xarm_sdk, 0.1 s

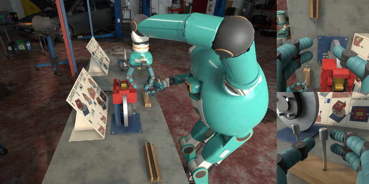R 368 -265 88, 86 51 -4, 51 -86 -2, 22, tips 0 -20 145, 12 19 146, -12 19 146. L 460 169 363, 1 0 -100, 100 1 1, 30, tips 0 24 145, 12 -23 147, -12 -23 147. Base. Camera 525 795 686, -8 -87 -49, -100 9 -1
right.set_servo_cartesian([368.0, -264.6, 88.2, -159.6, -87.3, 10.1])
right.set_gripper_position(148)
right.move_thumb(0.0, -20.4, 145.2)
right.move_index(11.5, 18.7, 146.2)
right.move_middle(-11.5, 18.7, 146.2)
left.set_servo_cartesian([460.1, 169.1, 362.5, 179.6, 0.1, 90.3])
left.set_gripper_position(200)
left.move_thumb(0.0, 23.9, 145.2)
left.move_index(11.5, -22.8, 146.7)
left.move_middle(-11.5, -22.9, 146.7)
base.move(0.0, 0.0, 0.0)

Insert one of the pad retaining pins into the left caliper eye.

right.set_servo_cartesian([368.2, -264.3, 88.2, -159.8, -87.3, 10.3])
right.set_gripper_position(98)
right.move_thumb(0.0, -16.3, 145.2)
right.move_index(11.5, 14.7, 146.1)
right.move_middle(-11.5, 14.7, 146.1)
left.set_servo_cartesian([460.2, 169.1, 362.5, 179.7, 0.1, 90.3])
left.set_gripper_position(201)
left.move_thumb(0.0, 24.0, 145.1)
left.move_index(11.5, -23.3, 146.6)
left.move_middle(-11.5, -23.4, 146.7)
base.move(0.2, 0.0, 0.0)
